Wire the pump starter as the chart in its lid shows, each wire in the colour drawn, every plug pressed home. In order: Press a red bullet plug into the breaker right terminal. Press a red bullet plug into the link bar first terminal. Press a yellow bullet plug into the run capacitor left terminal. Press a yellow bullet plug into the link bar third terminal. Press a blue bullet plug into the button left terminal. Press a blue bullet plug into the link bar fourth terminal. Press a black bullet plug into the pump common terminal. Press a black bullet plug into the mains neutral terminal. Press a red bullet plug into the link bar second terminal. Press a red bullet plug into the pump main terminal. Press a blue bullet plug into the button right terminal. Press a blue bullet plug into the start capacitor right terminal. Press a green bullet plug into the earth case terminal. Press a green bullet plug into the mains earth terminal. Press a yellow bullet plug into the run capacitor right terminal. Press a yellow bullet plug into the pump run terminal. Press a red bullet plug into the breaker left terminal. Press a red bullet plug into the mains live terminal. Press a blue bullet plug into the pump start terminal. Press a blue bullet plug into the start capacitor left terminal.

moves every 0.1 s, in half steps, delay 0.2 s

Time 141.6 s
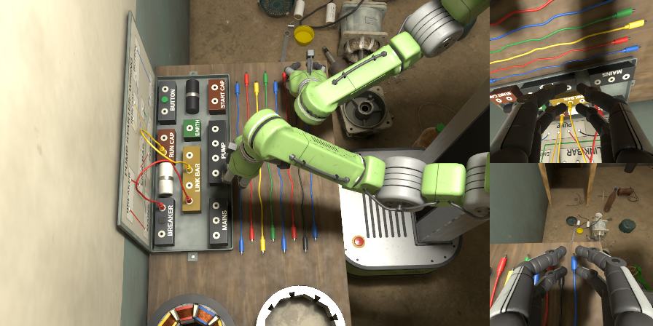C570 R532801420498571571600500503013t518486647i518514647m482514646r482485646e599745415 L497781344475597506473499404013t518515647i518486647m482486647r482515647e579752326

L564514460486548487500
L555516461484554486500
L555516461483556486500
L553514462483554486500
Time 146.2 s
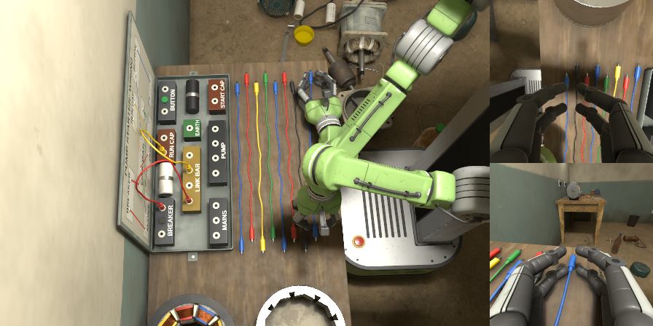C570 R539809418482527595598500518013t518486647i518514647m482515647r482487646e594751406 L534791319500599483400500497013t518515647i518486647m482486647r482515647e608744320

hold
hold
Rm500483494r500516495
Rm500480492r500517494
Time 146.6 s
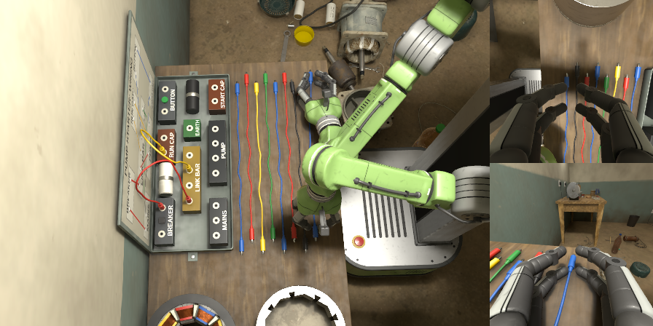C570 R539809418482527595598500518013t518486647i518514647m482514647r482487646e594751406 L534791319500599483400500497013t518515647i518486647m482486647r482515647e608744320

Rm500486495r500513495
Rm499488495r498510496
Rr498510497
Rr497510497
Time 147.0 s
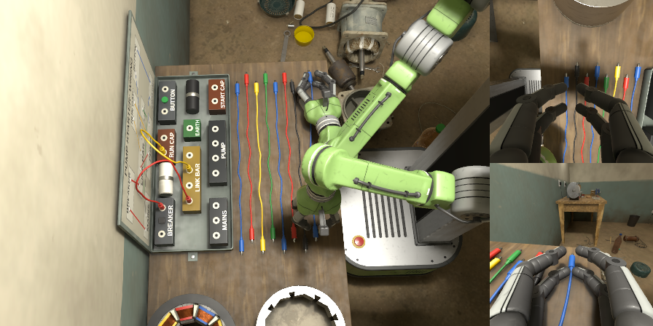C570 R538809418482527595598500519013t518486647i518514647m482508645r482491646e594751406 L533791319500599483400500497013t518515647i518486647m482486647r482515647e608744320

Rm500489496r497510496
Rr496509496
Rr496509497
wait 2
R501488504
R501472504497502497500
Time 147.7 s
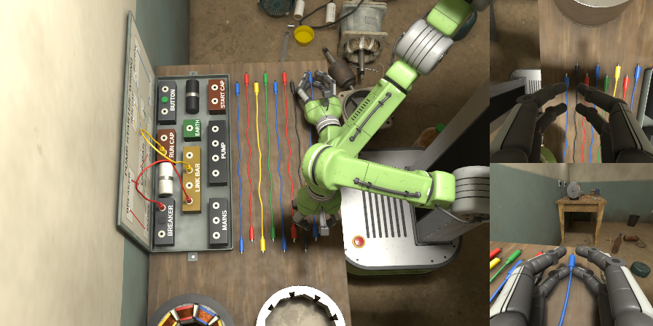C570 R539809418482527595598500519013t518486647i518514647m482508646r482490646e594751406 L533791319500599483400500497013t518515647i518486647m482486647r482515647e608744320

R500468502478504497500
R498472500460506496500
R496474499450506495500
R496476499448506495500
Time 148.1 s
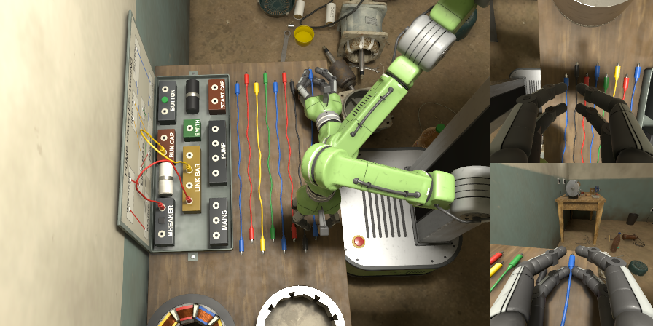C570 R538804418485542590599500516013t518486647i518514647m482507646r482490647e598747411 L533791319500599483400500497013t518515647i518486647m482486647r482515647e608744320

R496476501448508495500
R496478501450508495500 L502502500496500499500
R496480499450506495500 L505514503476500499500
R496482499450506495500 L509526504455500499500
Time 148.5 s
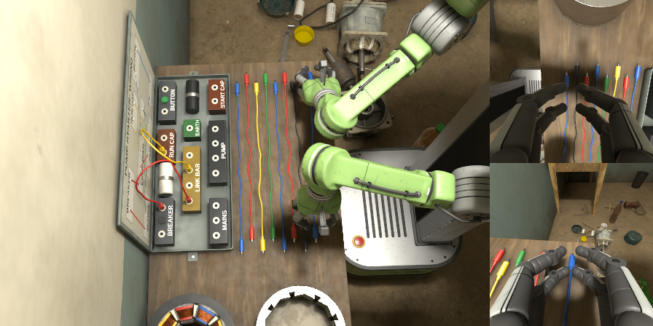C570 R537801418491569571599501511013t518486647i518514647m482507646r482490647e605745418 L533791319500599483400500497013t518515647i518486647m482486647r482515647e608744320

R496482499448506495500 L511532504445500498500
R496482499448506495500 L511534504445500498500
R496484499448508495500 L511536504443500498500
R497486497452508496500 L509534504447500499500
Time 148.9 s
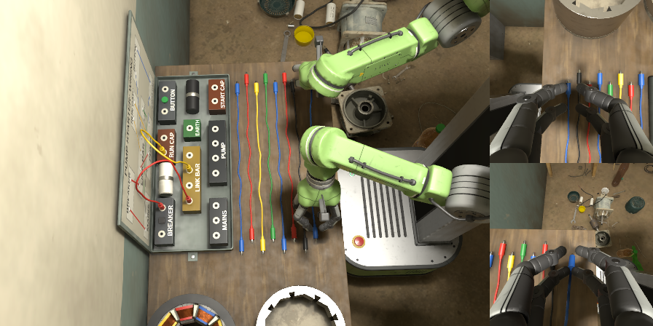C570 R536797416497593536600501506013t518486647i518514647m482507646r482490647e610744420 L535797319502586449400501497013t518515647i518486647m482486647r482515647e605745321

R498490498470504498500 L505520503467502501500
R500496500488500499500 L504508501
L504500499500500500500
hold
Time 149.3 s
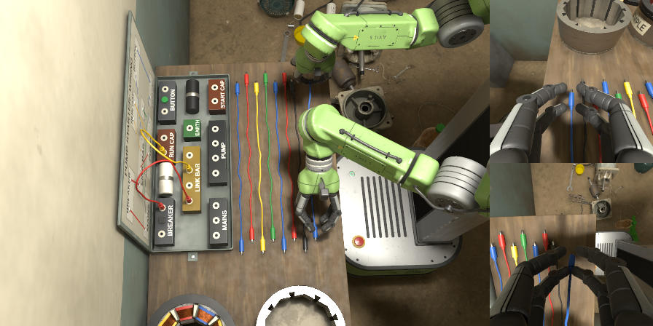C570 R536796415500599514600500503013t518486647i518514647m482507646r482490647e611744419 L536802319502570429400500498013t518515647i518486647m482486647r482515647e601746324

R502498498
L500502498
L500516498500498500500
L503530497500496502500
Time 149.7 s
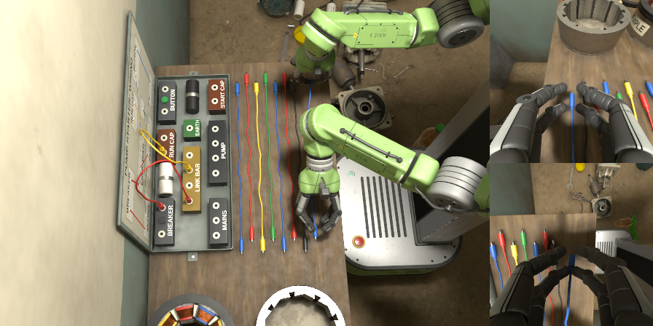C570 R536795415500599514600500503013t518486647i518514647m482507646r482490647e611744419 L537802319502571429400500497013t518515647i518486647m482486647r482515647e601746324

L505534497
L506528499496500501500
L514516503488510499500
L525506505482518500500
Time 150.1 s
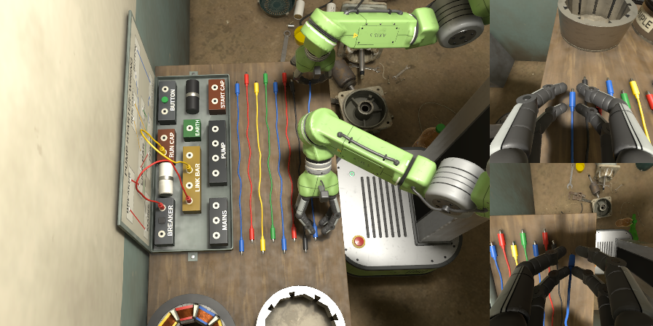C570 R536796415500599514600500503013t518486647i518514647m482507646r482490647e611744419 L537807318503570429400500495013t518515647i518486647m482486647r482515647e600750324

L529500506475520501500
L527500508469520502500
L519502508465514503500
L511506506462508504500
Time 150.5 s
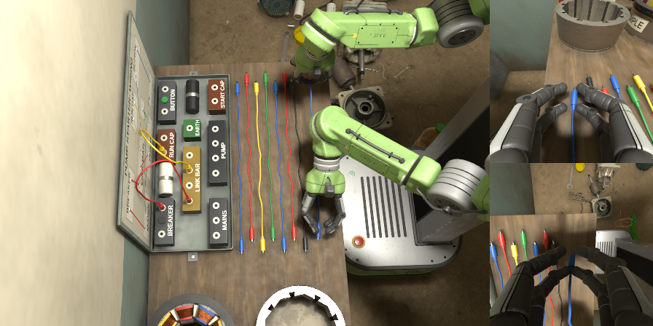C570 R536795415500599514600500503013t518486647i518514647m482507646r482490647e611744419 L542808319492556417400500509013t518515647i518486647m482486647r482515647e603750324

L503508507462504504500
L499510506465502503500
L499506504477500501500
L500504500
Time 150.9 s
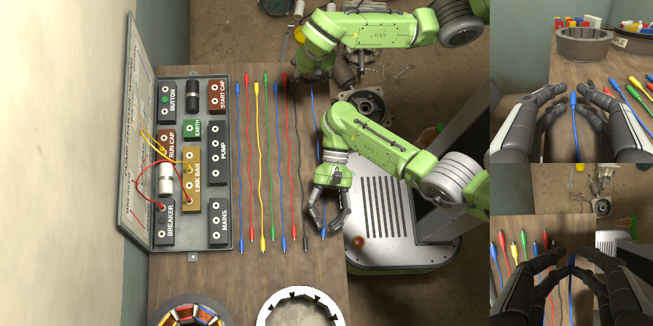C570 R536795415500599514600500503013t518486647i518514647m482507646r482490647e611744419 L543809320487534407401500514013t518515647i518486647m482485647r482514647e597751331

Lm500501499
hold
Lm500509499r500491498
Lm500518494r500484494
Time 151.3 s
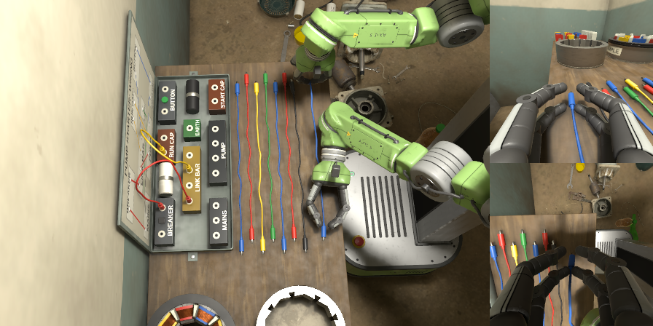C570 R536795415500599514600500503013t518486647i518514647m482507646r482490647e611744419 L542809321487527405401501514013t518515647i518486647m482485647r482513646e595751333

Lm500515495r500485495
Lm499509496r499491497
Lm498509497r499492497
Lm497508497r499492497
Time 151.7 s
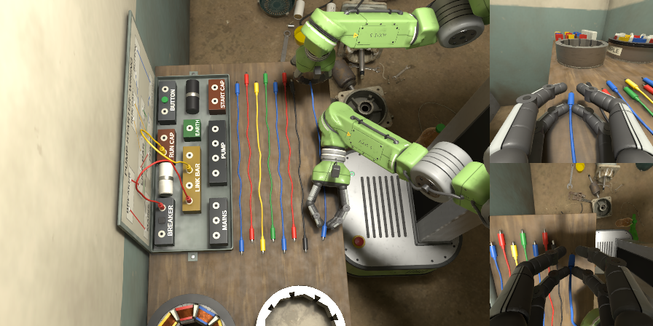C570 R536796415500599514600500503013t518486647i518514647m482507646r482490647e611744419 L542809321487527405401501514013t518515647i518486647m482490646r482508646e595751333

Lm497508497r499492497
Lm497508497r499492497
Lm496507497r498492497
Lm496507497r498493497
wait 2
L502486498
R498498498500504500500 L500470500504498501500
R485488495495522505500 L491460504516488510500
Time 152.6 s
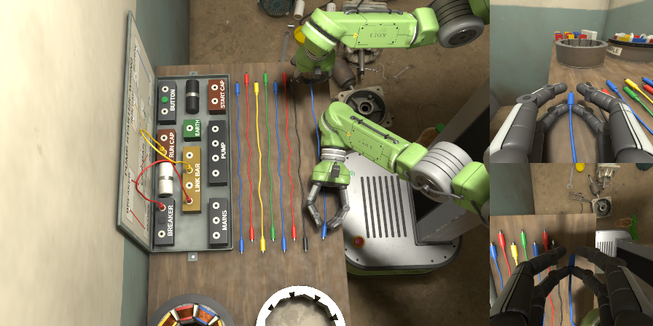C570 R536796415500599514600500503013t518486647i518514647m482507646r482490647e611744419 L542809321487527405401501514013t518515647i518486647m482490646r482508646e595750333

R469476491490542508500 L482458508528476520500e493466496
R461470490488552510500 L475456511535468526500e486460497
R461472490487552512500 L473456513537468526500
R461474490487552512500 L475458513539468527500
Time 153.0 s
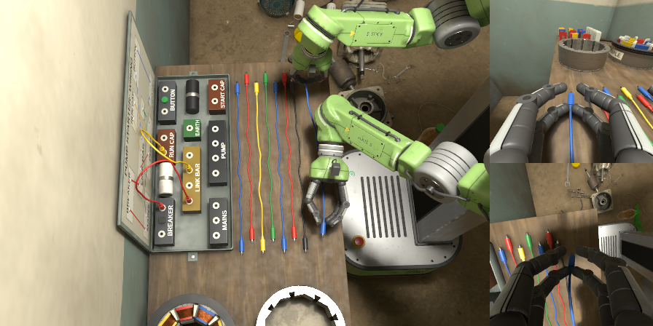C570 R531792414498600510598503482013t518486647i518514647m482507646r482490647e606744418 L540801322494540408401490502013t518515647i518486647m482490646r482508646e595743332

R460472487487552512500 L477458513537468526500e494474491
R458474485487552512500 L476460515537468526500
R456480485487552512500 L474464517537468526500
R452484484488554510500 L465470521537468526500
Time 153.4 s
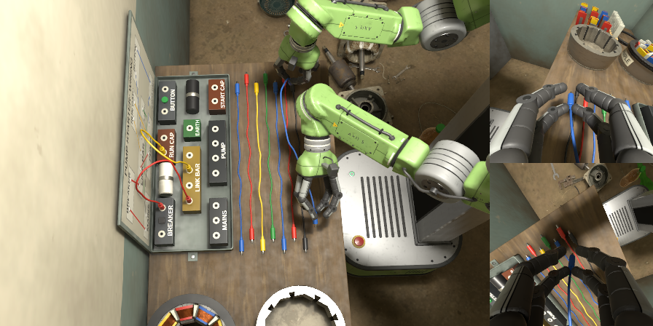C570 R521786411492600501581508442013t518486647i518514647m482507646r482490647e600745418 L534792326505566425408474470013t518515647i518486647m482490646r482508646e594739329

R449486481488554510500 L455476527537468526500
R447488480487552512500 L452482533538470524500e475504501
R447486480487552512500e478516497 L452484535537470526500e475502501
R447486480487552512500e484500497 L452484535537470526500e478504499
